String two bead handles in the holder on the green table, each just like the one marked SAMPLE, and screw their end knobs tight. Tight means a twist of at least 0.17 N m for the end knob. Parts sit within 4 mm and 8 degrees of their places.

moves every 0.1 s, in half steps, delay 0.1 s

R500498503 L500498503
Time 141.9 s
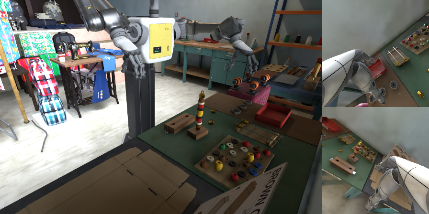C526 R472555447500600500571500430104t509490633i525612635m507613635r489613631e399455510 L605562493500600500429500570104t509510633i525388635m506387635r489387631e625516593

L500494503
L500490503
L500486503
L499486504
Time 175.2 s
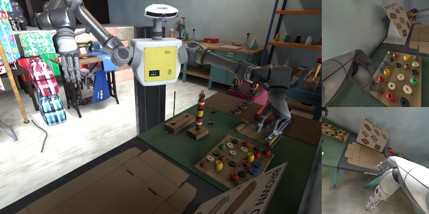C526 R417555436500600500535500406104t509490633i525612635m507613635r489613631e378483538 L598598400466594497491500600023t514476634i516422635m507453580r489457571e625571514

L520530514501494503500
L508516506
hold
hold
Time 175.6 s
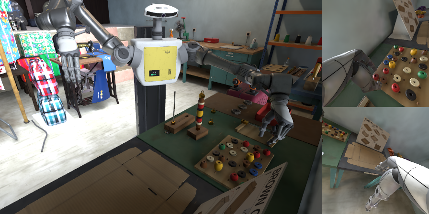C526 R417555436500600500535500406104t509490633i525612635m507613635r489613631e378483538 L606606404464593494483500599023t514476634i516422635m507453580r489457571e628575519

hold
L493502501
L484508501
L478520500498498499500
L478530500
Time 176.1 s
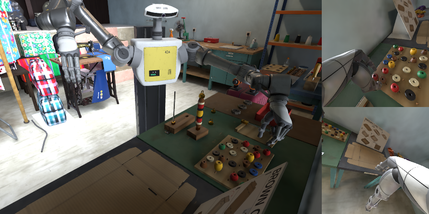C526 R417555436500600500535500406104t509490633i525612635m507613635r489613631e379483538 L605607404464593495484499599023t514476634i516422635m507453580r489457571e627576519

L484536501
L493534501
L499528502
L501520503
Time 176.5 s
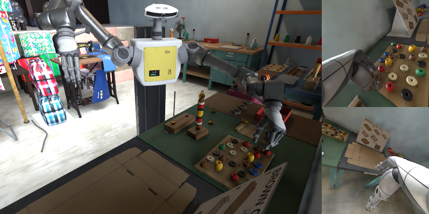C526 R417555436500600500535500406104t509490633i525612635m507613635r489613631e379483538 L601614403465593494483500598023t514476634i516422635m507453580r489457571e626580519

hold
hold
L499498502
hold
hold
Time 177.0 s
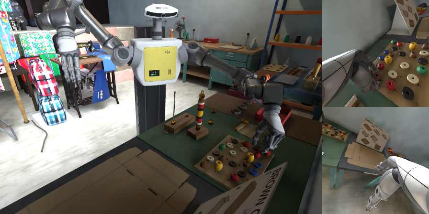C526 R417555436500600500535500406104t509490633i525612635m507613635r489613631e379483538 L601617403465593494483500598023t514476634i516422635m507453580r489457571e626581519

hold
Lt501497500i500502500
Lt501495500i500504500
hold
Lt501496500i500504500
Lt501497500i500504500
Lt501497500
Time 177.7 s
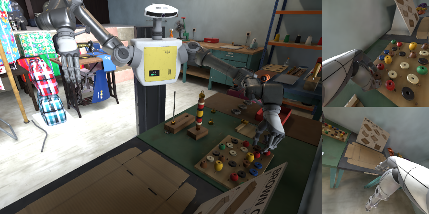C526 R417555436500600500535500406104t509490633i525612635m507613635r489613631e379483538 L601617403465593494483500598016t515471634i516426635m507453580r489457571e626581519

Lt501497500i500504500
Lt501497500i500504500
Lt499500500i500501500
Lt500497499i500503499m500500498r500500498
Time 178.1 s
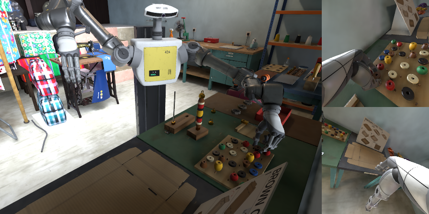C526 R417555436500600500535500406104t509490633i525612635m507613635r489613631e379483538 L601617403465593494483500598012t515469634i516429635m507453580r489457571e626581519

Lt500497499m500500496r500500497
Lt500495499i500504499r500500497
Lt500495499m500500497r500500497
Lt500495499m500500497r500499498
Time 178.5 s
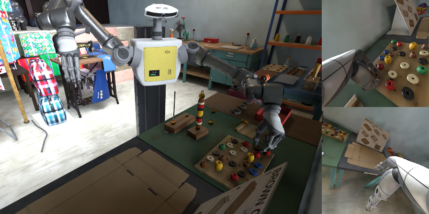C526 R417555436500600500535500406104t509490633i525612635m507613635r489613631e379483538 L601617403465593494483500598011t515469634i516430635m507453577r489457569e626581519

Lt500496499r500499498
L501492503t500496499i501504499
L501480503
L501470503
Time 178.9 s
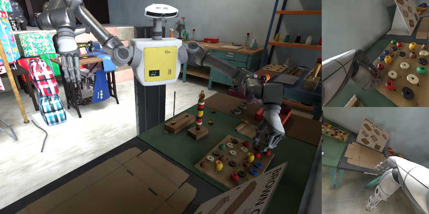C526 R417555436500600500535500406104t509490633i525612635m507613635r489613631e379483538 L601616403465593494483500598011t516468634i516430635m507453574r489456566e626581519

L499466502
L497456505
L492438507500498500500
L483424512
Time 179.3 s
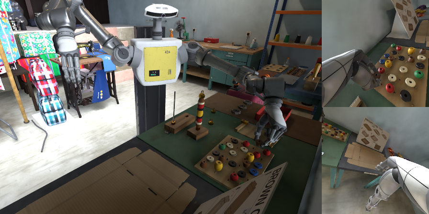C526 R417555436500600500535500406104t509490633i525612635m507613635r489613631e379483538 L601608404465593493482500598011t515468634i517430635m507453574r489456566e627578519

L476416517500498500500e509460495
L470414521e510456498
L464416525502498501500
L460418528502498501500
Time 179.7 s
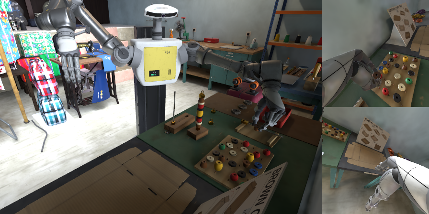C526 R417555436500600500535500406104t509490633i525612635m507613635r489613631e379483538 L597593406465594493481501598011t515468634i517430635m507453574r489456566e629571519

L458422528500498500500
L455422529500498500500
L451426532
L451428534502498501500
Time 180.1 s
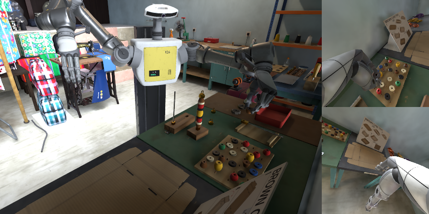C526 R417555436500600500535500406104t509490633i525612635m507613635r489613631e379483538 L588578412466594492479501598011t515468634i517430635m507453574r489456566e630564519

L447432537
L444436538500498500500
L439440540500498500500
L436446541502498501500
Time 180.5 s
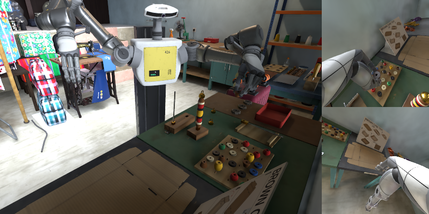C526 R417555436500600500535500406104t509490633i525612635m507613635r489613631e379483538 L575562420466594491477501597011t515468634i517430635m507453574r489456566e629557517

L435450544502498501500
L431458547
L428466548500498500500e487470485
L426476549500498500500e483478481
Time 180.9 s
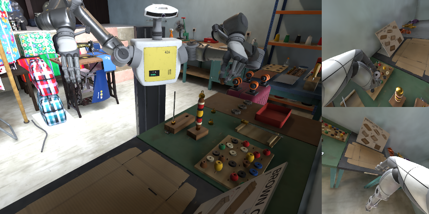C526 R417555436500600500535500406104t509490633i525612635m507613635r489613631e379483538 L561553428466593491475500597011t515468634i517430635m507453574r489456566e627551514

L423486550502498501500e480486477
L423500550502498501500e480492477
L426512549
L427526547500498500500
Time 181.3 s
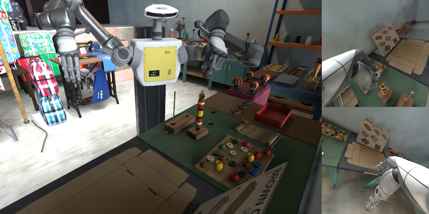C526 R417555436500600500535500406104t509490633i525612635m507613635r489613631e379483538 L545551438466593490473501596011t515468634i517430635m507453574r489456566e623547510

L428536543
L432544536502498501500
L437548525502498501500
L448544515
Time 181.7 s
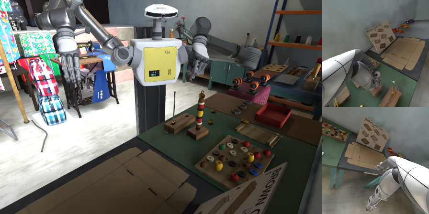C526 R417555436500600500535500406104t509490633i525612635m507613635r489613631e379483538 L530559446466593490471500596011t515468634i517430635m507453574r489456566e618549504

L463532507
L480518504
L494508504
hold
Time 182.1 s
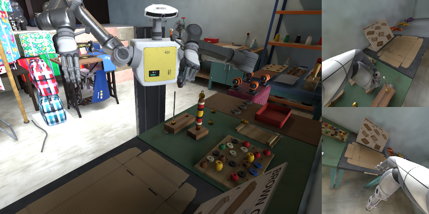C526 R417555435500600500535500406104t509490633i525612635m507613635r489613631e379483538 L523565447466594490471500596011t515468634i517430635m507453574r489456566e613553500

hold
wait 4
L504498502
L504498502500498500500
L502498501
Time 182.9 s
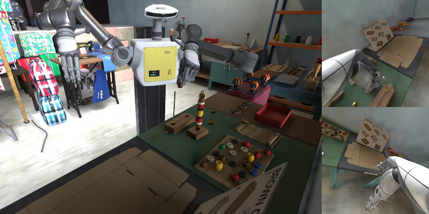C526 R417555436500600500535500406104t509490633i525612635m507613635r489613631e379483538 L523565447466593490471500596011t515468634i517430635m507453574r489456566e613553500

hold
hold
L493500501
L483500499
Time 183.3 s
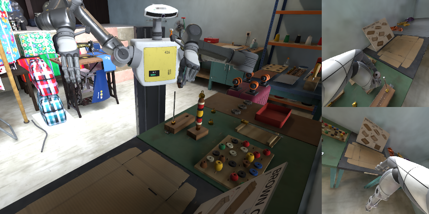C526 R417555436500600500535500406104t509490633i525612635m507613635r489613631e379483538 L523565446466594490470500595011t515468634i517430635m507453574r489456566e613553500

L476502495
L474506494
L481512498
L494512499
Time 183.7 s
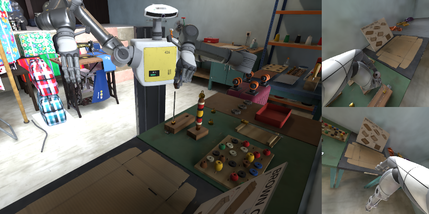C526 R416555436500600500535500406104t509490633i525612635m507613635r489613631e379483538 L519566445466594490470499595011t515468634i517430635m507453574r489456566e609553497

L501506503
hold
hold
hold
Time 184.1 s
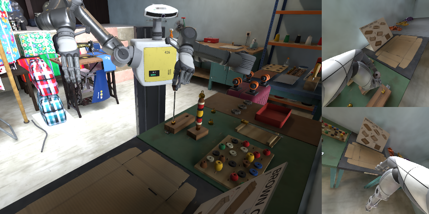C526 R417555436500600500535500406104t509490633i525612635m507613635r489613631e379483538 L518568445466594490470500595011t515468634i517430635m507453574r489456566e608554496

L501500503
L501502503
L501506503
L501508503
L503516504
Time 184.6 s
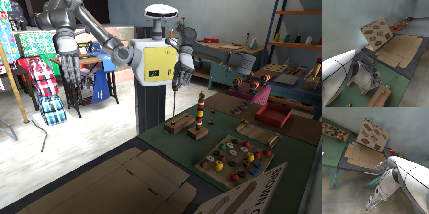C526 R417555436500600500535500406104t509490633i525612635m507613635r489613631e379483538 L518569445466594490470500595011t515468634i517430635m507453574r489456566e608555496

L503524504
L501546503
L501566503
L501586503
